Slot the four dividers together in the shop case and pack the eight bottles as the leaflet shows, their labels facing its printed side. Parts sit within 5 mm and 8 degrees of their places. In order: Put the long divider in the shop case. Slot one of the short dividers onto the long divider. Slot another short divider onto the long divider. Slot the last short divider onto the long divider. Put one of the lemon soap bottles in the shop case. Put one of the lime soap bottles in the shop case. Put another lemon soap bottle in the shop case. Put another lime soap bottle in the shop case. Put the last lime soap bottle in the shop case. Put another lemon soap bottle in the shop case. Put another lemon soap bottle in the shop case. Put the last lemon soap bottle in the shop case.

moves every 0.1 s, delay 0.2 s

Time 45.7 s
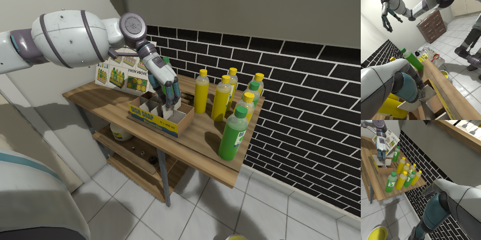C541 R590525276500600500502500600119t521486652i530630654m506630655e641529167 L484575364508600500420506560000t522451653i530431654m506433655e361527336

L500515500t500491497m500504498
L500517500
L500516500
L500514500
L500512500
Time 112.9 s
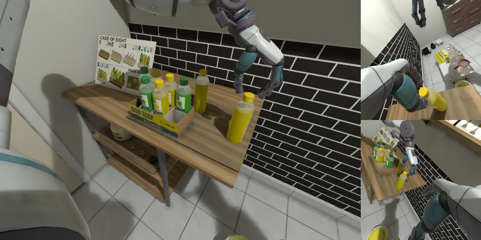C541 R590525276500600500502500600119t521486652i530630654m506630655e641529167 L550554346500600500405500531043t521473653i530409655m506409654e416479350

L500504500t500496500i500504500m500501500
Lt501490498i500507499m500502499
Lt500501500i500499500m500501500
Li500498501
Lt499507501i500497501m500499501
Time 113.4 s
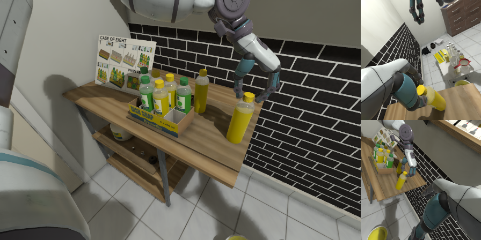C541 R590525276500600500502500600119t521486652i530630654m506630655e641529168 L550556347500600500405500531032t522466652i530415654m506412654e416480351

Lt500501500m500501500
Lt500496500i500505500m500504500
Lt500495500i500505500m500505500
Li500505500m500504500
Lt500497500i500506500m500505500
Lt500497500i500506500m500505500
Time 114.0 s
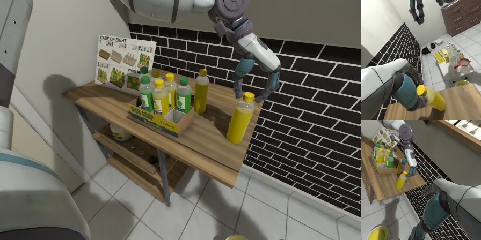C541 R590525276500600500502500600119t521486652i530630654m506630655e641529168 L550556347500600500405500531032t521468653i530415655m506415654e416480351

Lt500497500i500506500
Lt500501500i500500499m500505500
Li500500499m500505500
Lm500505500
Lm500505500
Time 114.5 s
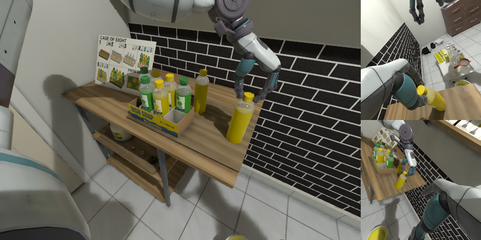C541 R590525276500600500502500600119t521486652i530630654m506630655e641529168 L550556346500600500405500531026t521467653i530419655m506422654e416480351

Lt500496500i500502500m500501500
Lt501489498i500505499m500501499
Lt501488497i500506498m500501498
Lt501488497i500507498m500504498
L500494500t501487497i499509498m500505498
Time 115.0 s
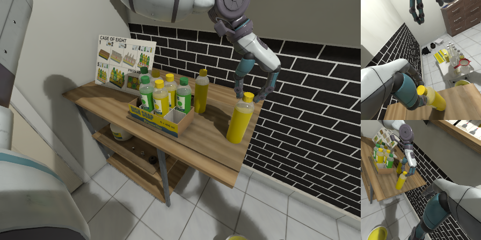C541 R590525276500600500502500600119t521486652i530630654m506630655e641529168 L550556347500600500405500531023t521466653i530420654m506425655e416480351

L499488500500499500500t501486496i499510497
L496482500500495500500t501485496i499511497
L490480500500490500500t501483495i500513496m501505498
L482477501500483500500t502481495i500514496m501506498
L474477501500476500500t502480494m501506497
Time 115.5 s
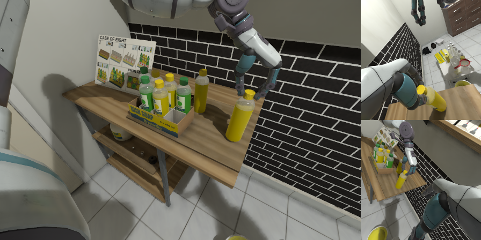C541 R590525276500600500502500600119t521486652i530630654m506630655e641529167 L549552347500600500404500527021t521465653i530420654m505426654e413477348

L468479502500470500500t502478494i499516495m500508497e463478471
L466481501501467500500e461487474
L465484502501466500500e464486472
L465484503501465500500
L464485502501465500500
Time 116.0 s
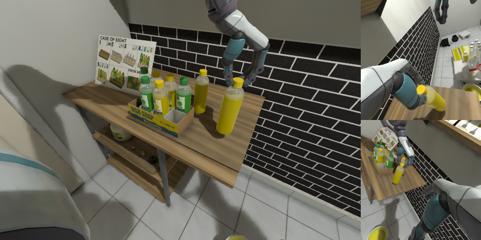C541 R590525276500600500502500600119t521486652i530630654m506630655e641529167 L535542348500600500402500480020t521464653i530420654m505427654e395468335

L464484501501465501500
L464485501501465501500
L465485503501464501500
L464486504501464501500e494479470
L465486504500465502500e495487479
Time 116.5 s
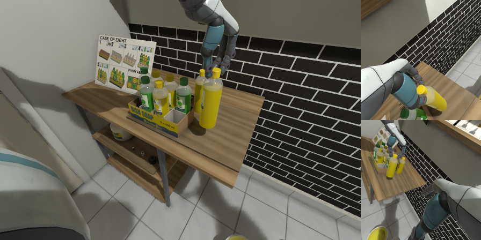C541 R590525276500600500502500600119t521486652i530630654m506630655e641529167 L517536349501600500431501427020t521464653i530420654m505427654e385455316

L466488504500466502500e496494488
L468489505500467502500e499495492
L472490507501470501500e502495495
L476493509501474502500e503498502
L480496510500478502500e506497503
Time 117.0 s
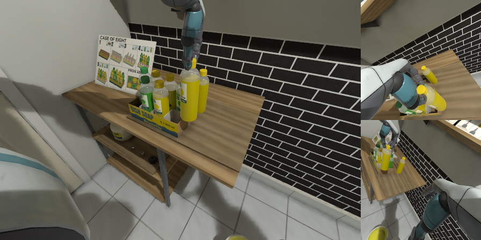C541 R590525276500600500502500600119t521486652i530630654m506630655e641529167 L499530351502600499484500401020t521464653i530420654m505427654e381453310

L484501511500482502500
L489505509500487502500
L493507506500491502500
L497507503500495501500
L499506501
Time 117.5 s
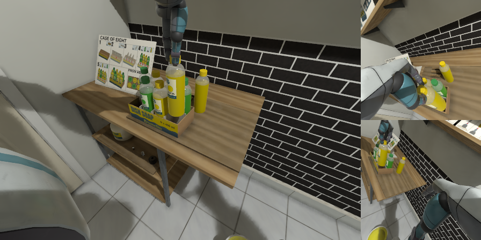C541 R590525276500600500502500600119t521486652i530630654m506630655e641529167 L491531356501600500517500401020t521464653i530420654m505427654e384451311

hold
hold
hold
L500502502t501478493m501506498
L499504504
